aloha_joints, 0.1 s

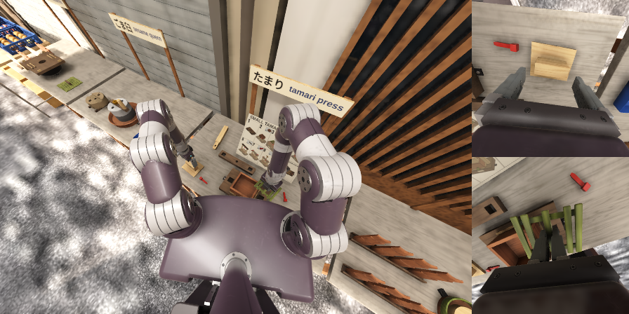R joints -16 37 45 109 4 -11 -131, 292 -127 151, 0 -2 -100, -62 -79 1, 11. L joints 25 61 25 82 2 12 -58, 416 352 106, 0 -1 -100, 52 86 -1, 94. Torso joints 910. Base. Camera 8 10 968, 48 6 -88, 13 -99 0
[0.434, 1.062, 0.434, 1.438, 0.037, 0.206, -1.014, 1.00, -0.274, 0.648, 0.785, 1.906, 0.074, -0.196, -2.278, 0.12, 0.910, 0.000, 0.000, 0.000]

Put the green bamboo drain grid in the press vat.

[0.434, 1.063, 0.433, 1.436, 0.039, 0.208, -1.016, 1.00, -0.495, 0.678, 0.750, 1.826, 0.060, -0.110, -2.175, 0.00, 0.910, 0.000, 0.000, 0.000]
